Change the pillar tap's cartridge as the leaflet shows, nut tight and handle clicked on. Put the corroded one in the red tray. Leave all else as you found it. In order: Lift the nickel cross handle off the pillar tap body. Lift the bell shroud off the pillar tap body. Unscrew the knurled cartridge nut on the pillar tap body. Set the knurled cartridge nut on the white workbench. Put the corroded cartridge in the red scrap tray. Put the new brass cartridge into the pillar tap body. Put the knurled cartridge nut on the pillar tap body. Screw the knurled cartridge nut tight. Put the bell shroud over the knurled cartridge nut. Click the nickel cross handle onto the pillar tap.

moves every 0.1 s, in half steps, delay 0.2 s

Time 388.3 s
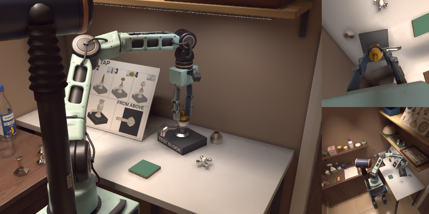C523 R520638568500600500437500422053e441570532

R500498500500392500500
R500500500501390498500
R500500500501392498500e511478476
R500500500500394500500
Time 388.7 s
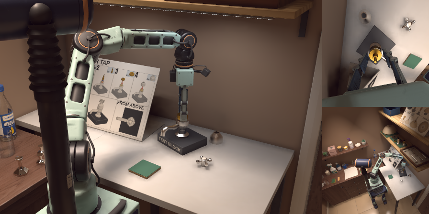C523 R520638568500600500515500401053e443564527

R502500501498394499500
R501498498500392500500
R500500500500392500500e516482479
R500500500500390500500
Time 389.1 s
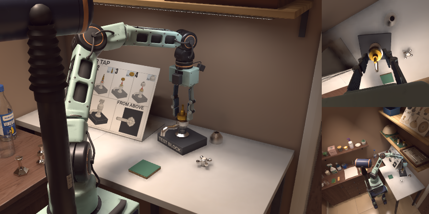C523 R521638568500600500583500444053e446559522

R499500502500392500500
R500498500500394500500
R500500500500394500500
R500500500501392498500e512490484
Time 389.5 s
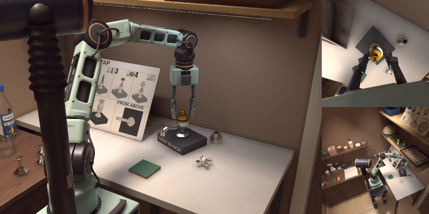C523 R520638568500600500597500524053e451555517

R500500500501392498500
R498500499500410500500
R501500498500442500500
R500500500500470500500
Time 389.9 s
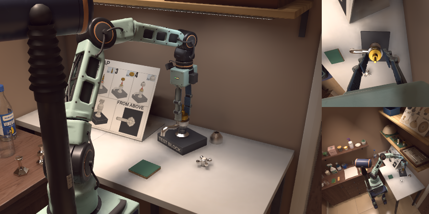C523 R520638568500600500548500588053e454553513

hold
R502500501500498500500
R502500501500500500460
R500500500500500500460
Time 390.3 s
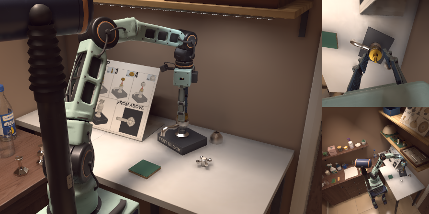C523 R520638568500600500521500598053e456552511

R500500500500500500460
R500500500500502500460
R500500500500502500490
R500500500500500500490
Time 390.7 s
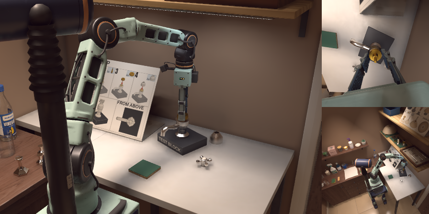C523 R520638568500600500521500598042e456552511

R500500500500506500490
R500500500500546500500
R500500500500588500500
R499500502500604500500
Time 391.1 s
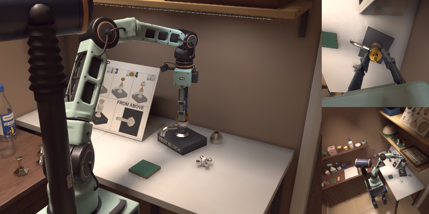C523 R520638568500600500523500597042e456552511

R499500502500608500500e478512522
R499500502500606500500
R499500502500608500500
R499498502500606500500
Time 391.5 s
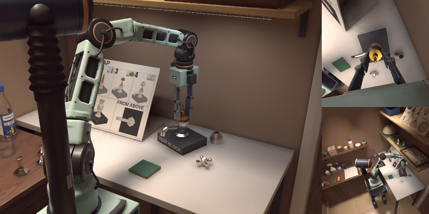C523 R520638568500600500582500557042e452554515

R499498502500608500500e480518523
R501498503500606500500
R501498503500606500500
R502498501500608500500e482522524
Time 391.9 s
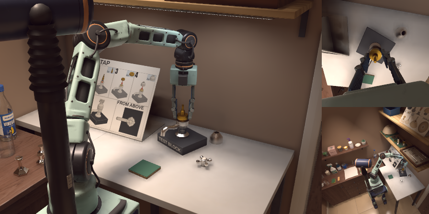C523 R520638568500600500597500477042e448557520

R502498501501608498500
R502498501501608498500
R502498501500608500500e486526524
R502498501500608500500
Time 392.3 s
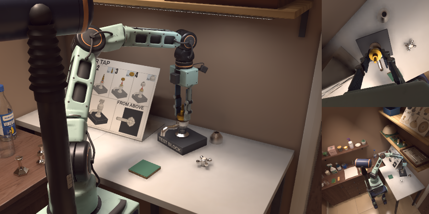C523 R520638568500600500550500413042e444562525

R502498501501608498500
R500498500501608498500e486528524
R500498500500608500500
R500498500500608500500
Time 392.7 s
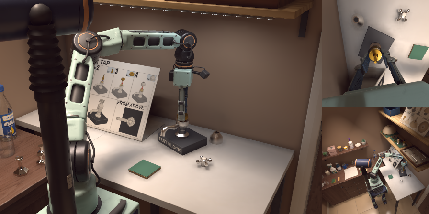C523 R520638568500600500470500405042e442567530

R500498500501606498500e491528520
R500498500500608500500
R500498500500610500500
R500498500500608500500e494530519
